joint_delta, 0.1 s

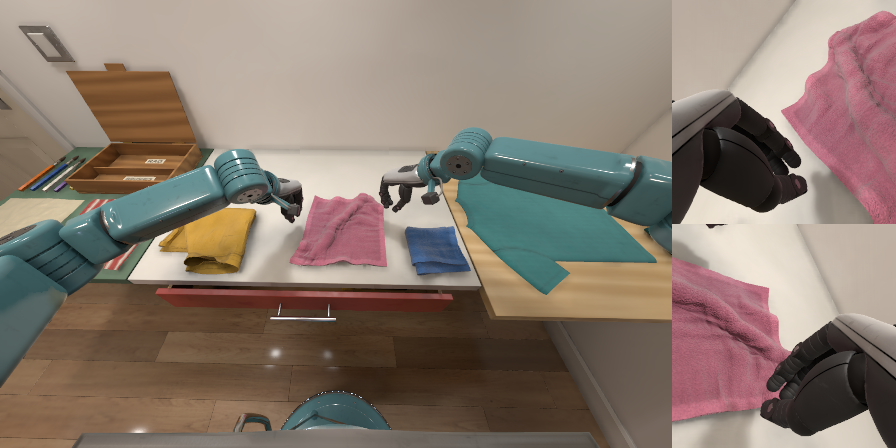R joints 95 43 -95 95 77 -45 13, 583 -146 209, 1 -1 -100, 73 68 0, 8, tips 15 35 124, 21 58 125, 4 58 125. L joints 74 35 -70 106 42 -74 51, 558 108 199, 0 0 -100, -96 28 0, 8, tips 15 -35 124, 21 -58 125, 4 -58 125. Torso joints 242. Base. Head 0 50. Camera 172 0 624, 64 0 -77, 0 -100 0

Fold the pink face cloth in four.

R502550495589449490580501t500501500i500500500m500500500 L516472506417514522466501t500500500i500500500m500500500 B500500500
